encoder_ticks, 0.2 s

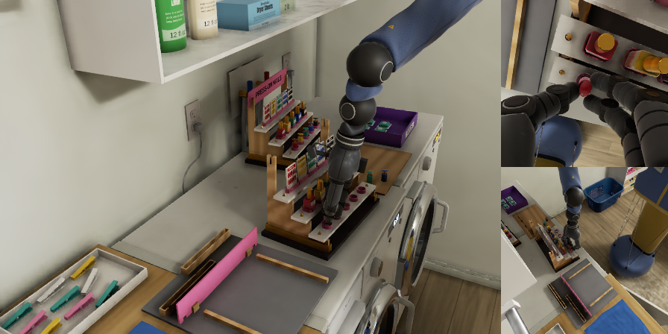R joints 107 27 -119 104 -61 1 -117, 793 -89 101, 16 5 -99, 21 -98 -2, 7, tips 0 -16 176, 15 16 179, -15 9 177. Torso joints 738. Camera 431 815 720, 48 -75 -46, -85 -53 -4
3262,2359,694,3237,1356,2057,722,7,0,-16,176,15,16,179,-15,9,177,738

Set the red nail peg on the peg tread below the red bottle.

3260,2358,691,3238,1359,2050,712,0,0,-13,176,15,12,177,-15,9,177,738
